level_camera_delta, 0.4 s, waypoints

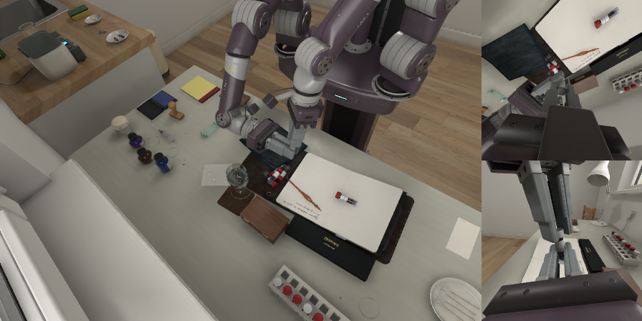R 58 619 458, 80 9 -60, -57 -22 -79, 15. L 65 575 465, -18 97 -15, 12 -13 -98, 19. Camera 768, -11 81 58, 99 14 0

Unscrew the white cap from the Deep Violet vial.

R500500500500500500485 L500500500500500500510
